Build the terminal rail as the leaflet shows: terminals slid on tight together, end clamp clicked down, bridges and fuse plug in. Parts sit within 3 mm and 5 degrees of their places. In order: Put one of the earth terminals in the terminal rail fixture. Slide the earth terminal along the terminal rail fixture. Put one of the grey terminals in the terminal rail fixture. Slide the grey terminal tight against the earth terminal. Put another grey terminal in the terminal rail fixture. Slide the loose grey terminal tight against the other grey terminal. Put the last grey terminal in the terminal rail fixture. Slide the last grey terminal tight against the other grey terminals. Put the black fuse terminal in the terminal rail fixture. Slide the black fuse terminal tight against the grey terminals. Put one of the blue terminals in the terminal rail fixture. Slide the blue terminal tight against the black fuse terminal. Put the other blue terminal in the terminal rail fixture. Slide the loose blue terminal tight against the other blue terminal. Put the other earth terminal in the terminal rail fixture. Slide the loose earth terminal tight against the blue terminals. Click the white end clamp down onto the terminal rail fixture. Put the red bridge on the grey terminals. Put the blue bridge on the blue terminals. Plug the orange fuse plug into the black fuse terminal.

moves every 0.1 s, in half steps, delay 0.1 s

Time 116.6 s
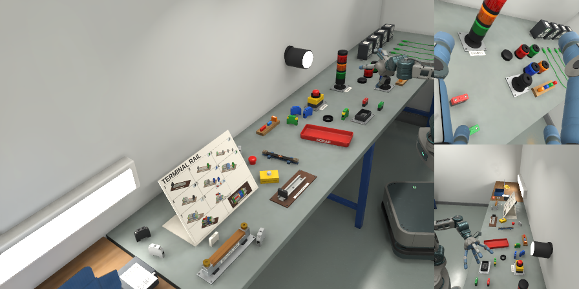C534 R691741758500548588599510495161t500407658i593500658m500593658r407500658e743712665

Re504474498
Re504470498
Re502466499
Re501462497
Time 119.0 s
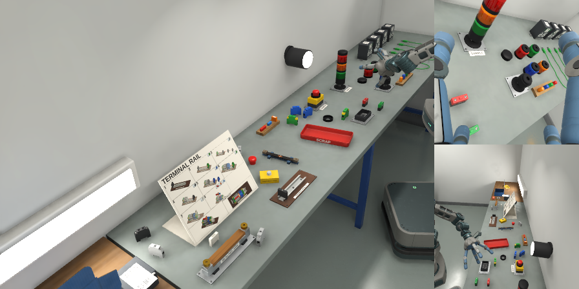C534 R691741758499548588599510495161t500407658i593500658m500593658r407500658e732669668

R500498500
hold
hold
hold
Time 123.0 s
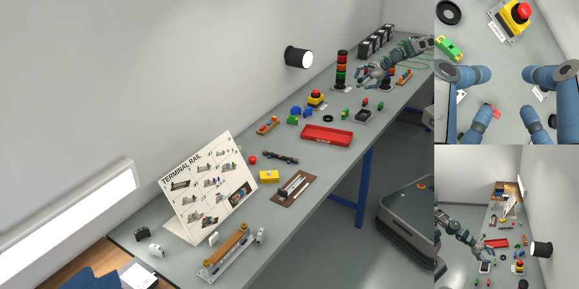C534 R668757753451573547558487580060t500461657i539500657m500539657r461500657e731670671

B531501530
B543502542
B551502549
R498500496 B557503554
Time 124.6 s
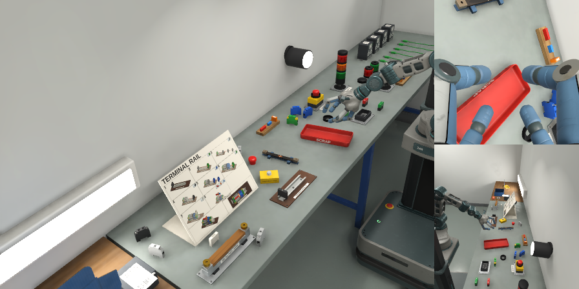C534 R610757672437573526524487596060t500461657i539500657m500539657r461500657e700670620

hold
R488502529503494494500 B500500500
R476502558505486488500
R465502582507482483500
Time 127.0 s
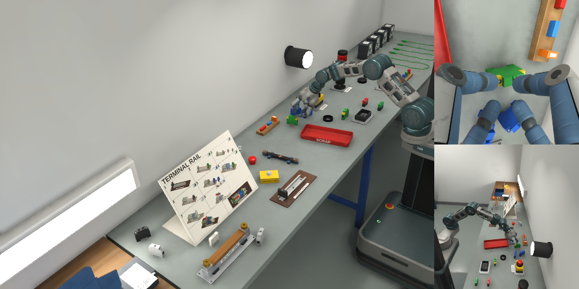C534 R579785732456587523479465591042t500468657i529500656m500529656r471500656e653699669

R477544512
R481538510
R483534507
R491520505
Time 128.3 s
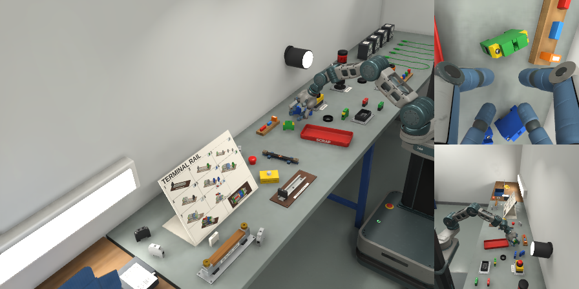C534 R580782730456587522476465591050t500465658i534500657m500534657r466500657e655696668

R507406449495464487500
R498414445494464485500
R489446454495470487500
R483482464497480490500
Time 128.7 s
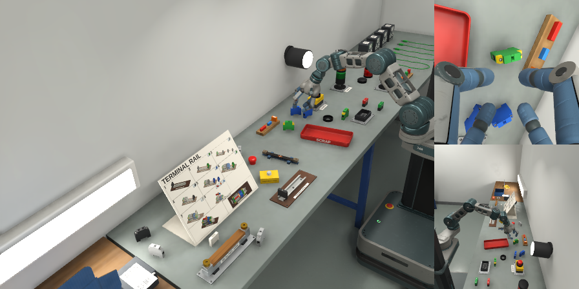C534 R581764719460591509452471583050t500465658i534500657m500534657r466500657e656689665

R486498482500490496500
R494500494499496498500
hold
hold
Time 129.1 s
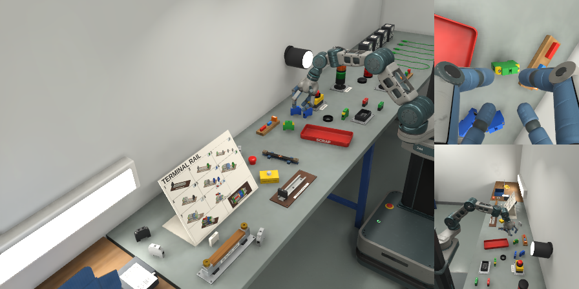C534 R579763716463593506445473579050t500465658i534500657m500534657r466500657e655689665

R490528507
R480554518
R474572523500502500500e474544523
R473574521
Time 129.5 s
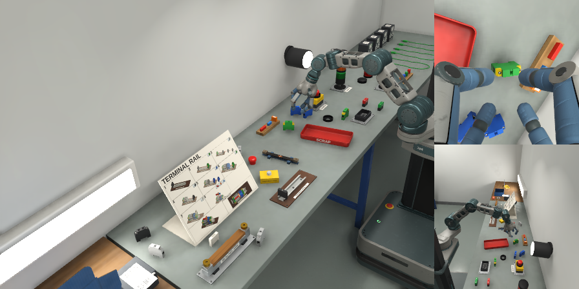C534 R576771718463593505445474579050t500465658i534500657m500534657r466500657e651694669

R474572514501502502500
R473568510
R477560503
R479550500
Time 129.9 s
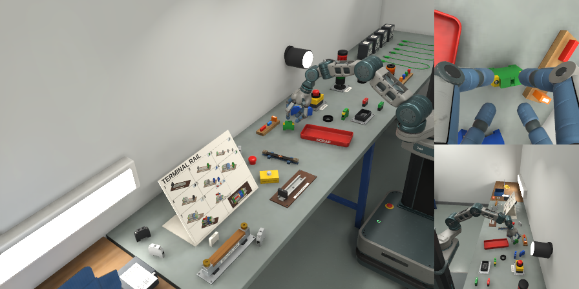C534 R570786721463593506446474580050t500465658i534500657m500534657r466500657e645703673

R484542504
R486536503
R491522500
hold
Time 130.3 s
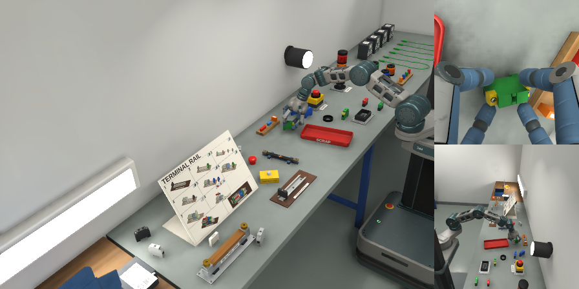C534 R567795721463593506446473580050t500465658i534500657m500534657r466500657e642707675

hold
hold
Rt500507499i495500500m500495500r505500500
Rt500513499i489500500m500488500r511500500
Rt500512500i488500500r512500500
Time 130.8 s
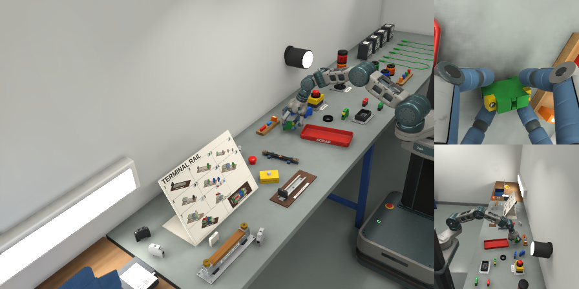C534 R567795721463593506446473580044t500469657i532500657m500532657r468500657e642707675

Rt500502499i495500498m500495498r505500498
Rt500509496i485500494m500485494r515500494
Rt500517492i475500487m500475487r525500487
Rt500521490i470500483m500470483r530500483
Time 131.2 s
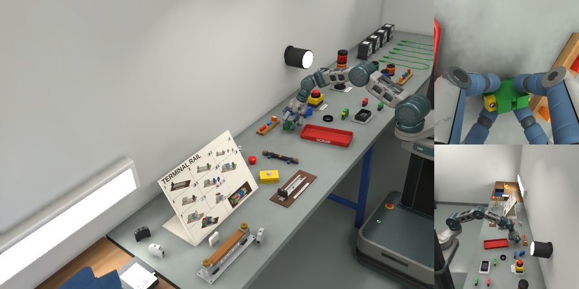C534 R567795721463593506446473580023t500479656i521500656m500521656r479500655e642707675

hold
hold
R500470500
R501438497
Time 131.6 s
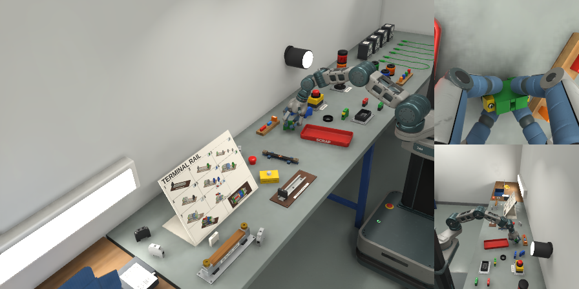C534 R567793721463593506446473580022t500480656i520500655m500520655r480500655e643706675

R505416479500502500500
R508414455498506501500
R511428424501512506500
R515450401503516510500e548454399
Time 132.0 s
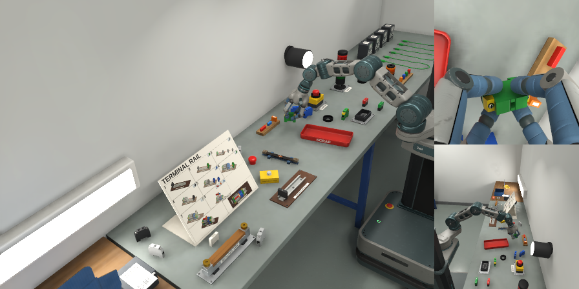C534 R569775710460591509452471583022t500480656i520500655m500520655r480500655e648696665

R519468388503518510500
R520478385500520509500
R520486385498520505500
R519490383497520504500
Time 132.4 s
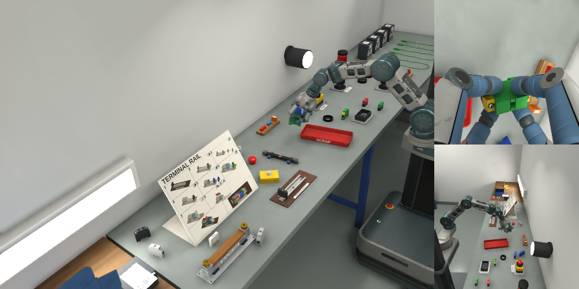C534 R572771688456589514465469588022t500480656i520500655m500520655r480500655e658688644

R517492382496520502500
R518496384496518500500
R515500383496518497500
R514504382497520495500
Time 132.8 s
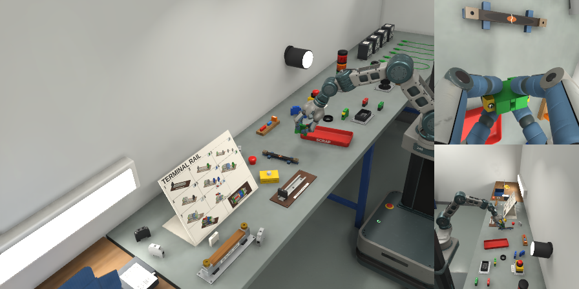C534 R576770664458589518478471593022t500480656i520500655m500520655r480500655e665683628

R511506381497520490500
R508512383497518490500
R502522385498518488500
R496532391499518489500
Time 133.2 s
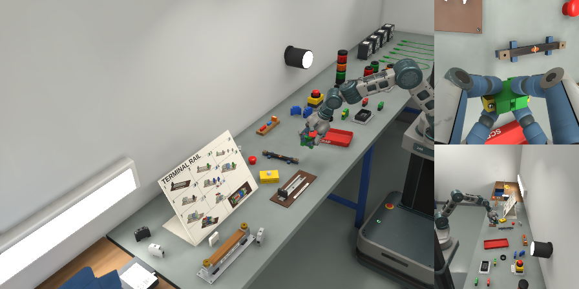C534 R578773636468592522491474596022t500480656i520500655m500520655r480500655e665685615

R486546406501512493500
R479554427501506497500
R478550455
R481538474
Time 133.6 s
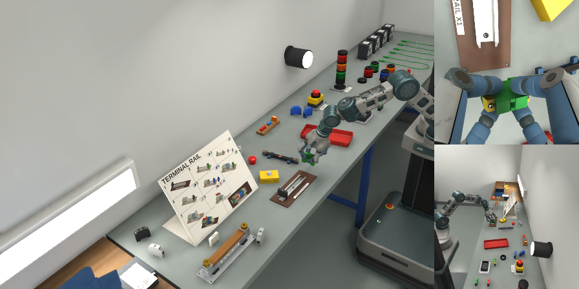C534 R574783623471593524495474596022t500480656i520500655m500520655r480500655e658692607

R491520487
R497506495
hold
hold
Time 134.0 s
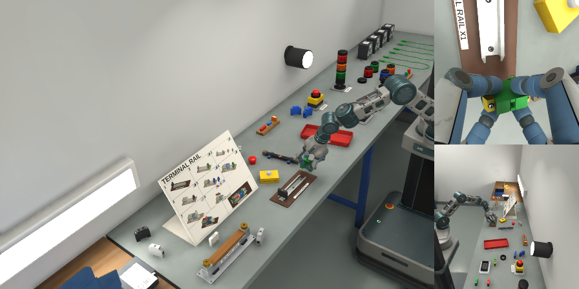C534 R573786621471593523495474596022t500480656i520500655m500520655r480500655e656694606

hold
R499510498
R497522495499500498500e489518497
R494528494e489520497
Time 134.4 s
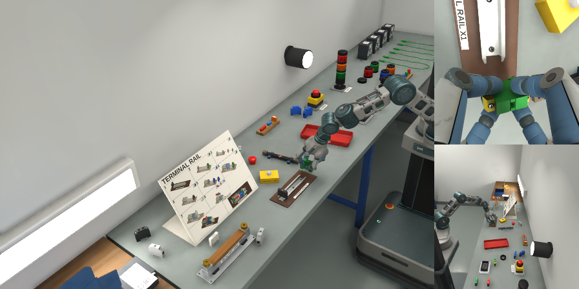C534 R573788620472593523495474597022t500480656i520500655m500520655r480500655e655695606

R496524493e491518496
R497514495500500500500
hold
hold
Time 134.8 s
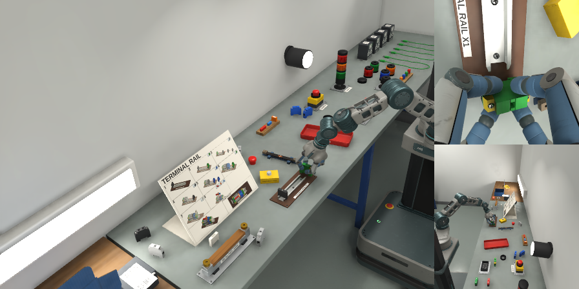C534 R572791620472593523495474597022t500480656i520500655m500520655r480500655e654698605

hold
R497500495
R492500489
R489498483
R487500484
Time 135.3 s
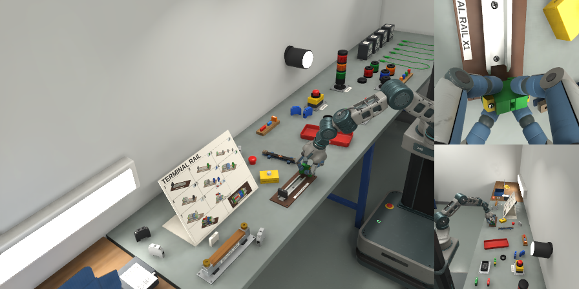C534 R571791617472593523495474597022t500480656i520500655m500520655r480500655e653698604

R487500484
R484500483
R482498480
R484500479
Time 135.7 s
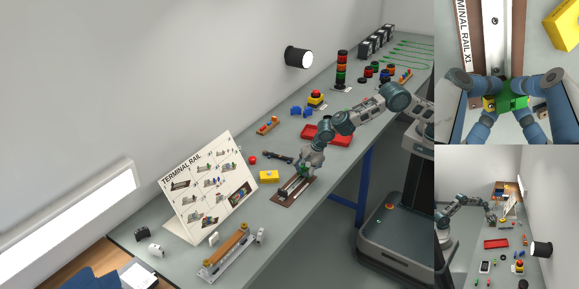C534 R568791614472593523495474597022t500480656i520500655m500520655r480500655e650701602

R491500487
hold
hold
R499500498t500513493i479501488m500479488r521501489
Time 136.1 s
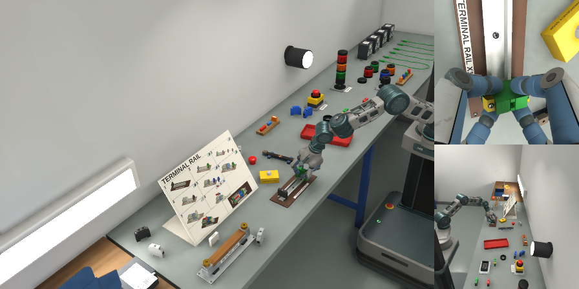C534 R566791612472593523495474597022t500480656i520500655m500520655r480500655e649702602

R496500497t500505498i493500497m500492497r507500497
Rt500499500i501500500m500501500r499500500
R499500498t500497500i503500500m500503500r497500500
R498500496t500495500i505500500m500505500r495500500
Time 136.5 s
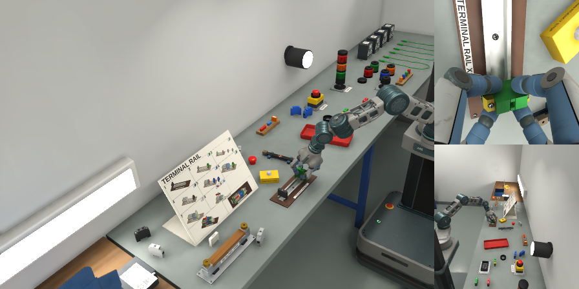C534 R566791612472593523495474597026t500478656i523500656m500523656r477500656e649702602

R496500497498498501500t500481500i519500500m500519500r481500500
R496498500490478503500t500471500i529500500m500529500r471500500
R497494499482456505500t500480501i521500501m500521501r479500501
R498490501477446508500i510500501m500510501r490500501
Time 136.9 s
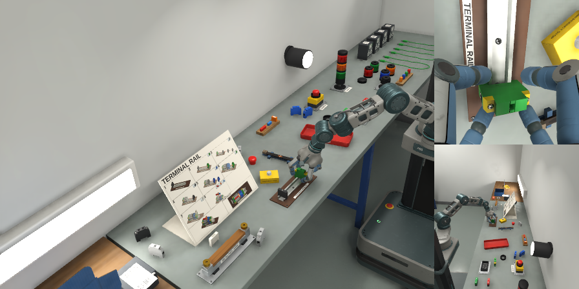C534 R565791611468594513480480596075t500452656i546500656m500546657r454500657e651699606

R497490499475442509500t500500501
R496492500474442507500
R494492501474442507500
R494490501472442508500
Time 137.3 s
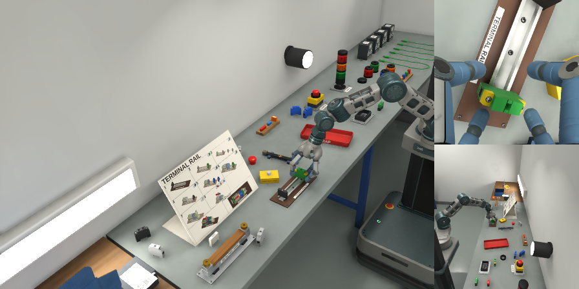C534 R564789610464591482443493582076t500452657i547500657m500547657r452500657e651695619

R495492498474446507500
R486494491482466505500
R479498477492484502500
R468500458
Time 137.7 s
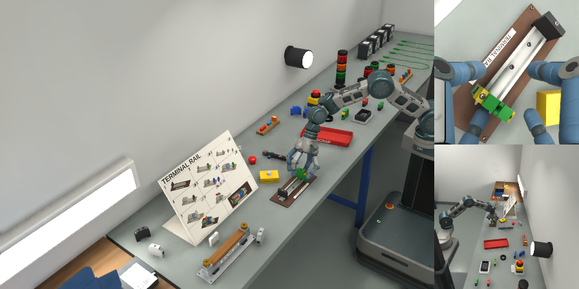C534 R561788607468587462424500565076t500452657i547500657m500547657r452500657e644699628

R459500449
R453500446
R451500442e467536477
R451500442
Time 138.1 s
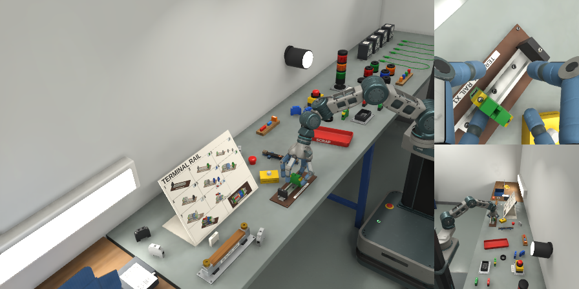C534 R552788595468587462423500564076t500452657i547500657m500547657r452500657e637705624

R452500444
R456500447
R461500453
R469498462
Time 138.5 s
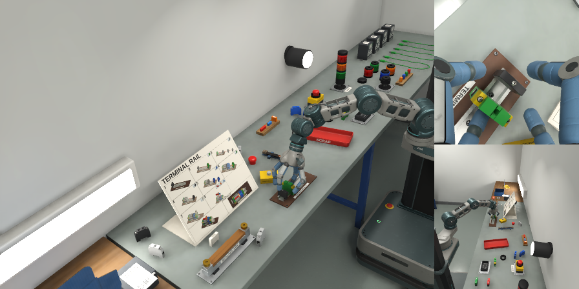C534 R542788583469587462423500564076t500452657i547500657m500547657r452500657e630712620

R477498474
R488500486
hold
hold
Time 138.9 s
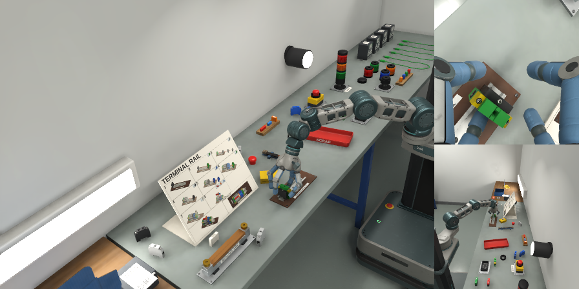C534 R539788580468587462423500564076t500452657i547500657m500547657r451500658e627715619

Rr502500500
R501496502
R507478510r503500500
R516454521
R522434536504506503500r501500500
